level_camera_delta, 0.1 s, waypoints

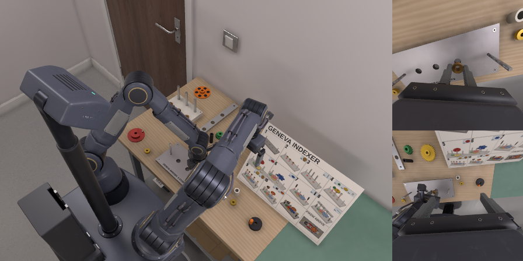R 175 981 663, 0 100 0, 69 0 -72, 110. L 14 1227 724, 0 100 0, 41 0 -91, 27. Base. Camera 1292, 0 79 61, 100 0 0

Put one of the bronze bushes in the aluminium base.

R500500500500500500500 L500515500500499500474 B500499500
